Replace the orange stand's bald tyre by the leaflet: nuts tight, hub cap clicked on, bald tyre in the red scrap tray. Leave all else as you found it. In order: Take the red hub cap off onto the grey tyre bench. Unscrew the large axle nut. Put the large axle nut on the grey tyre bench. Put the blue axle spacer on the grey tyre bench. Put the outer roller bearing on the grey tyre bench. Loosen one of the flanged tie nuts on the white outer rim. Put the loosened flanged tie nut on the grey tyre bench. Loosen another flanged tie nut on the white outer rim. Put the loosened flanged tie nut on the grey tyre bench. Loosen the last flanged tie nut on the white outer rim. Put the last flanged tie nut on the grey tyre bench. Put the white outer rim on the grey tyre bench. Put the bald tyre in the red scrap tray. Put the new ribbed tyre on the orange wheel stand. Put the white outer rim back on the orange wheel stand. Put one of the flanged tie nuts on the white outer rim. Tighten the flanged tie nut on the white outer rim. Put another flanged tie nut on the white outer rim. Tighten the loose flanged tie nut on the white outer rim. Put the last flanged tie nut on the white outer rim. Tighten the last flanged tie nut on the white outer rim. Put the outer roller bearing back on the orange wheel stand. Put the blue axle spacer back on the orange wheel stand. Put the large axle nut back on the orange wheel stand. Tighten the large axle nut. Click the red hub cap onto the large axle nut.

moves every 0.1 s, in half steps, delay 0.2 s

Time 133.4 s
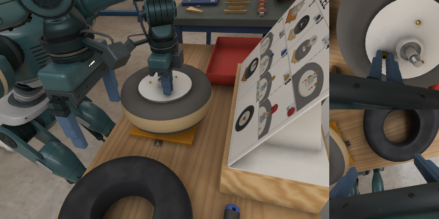C540 R463569326500600500469500405110e390523310 L493595381500600500531500595009e475541454

L500500500500424500500
L500500500500398500500
L500500500500388500500
L500500500500384500500
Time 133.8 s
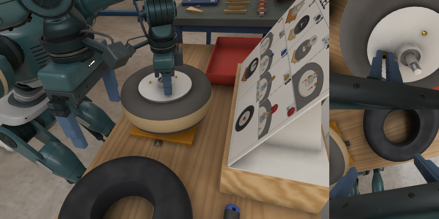C540 R463569326500600500469500405110e390523310 L493595381500600500495500600009e475540454

L500500500500384500500e492480498
L500500500500384500500
L500500500500384500500
L500500500500384500500
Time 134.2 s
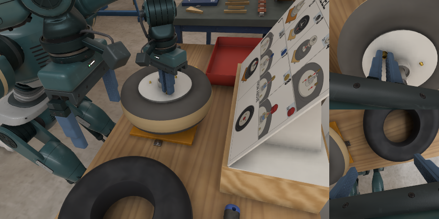C540 R463569326500600500469500405110e390523310 L493595381500600500417500555009e474537454

L500500500500384500500
L501500498500384500500
L501500498500384500500
L501500498500384500500e488480493
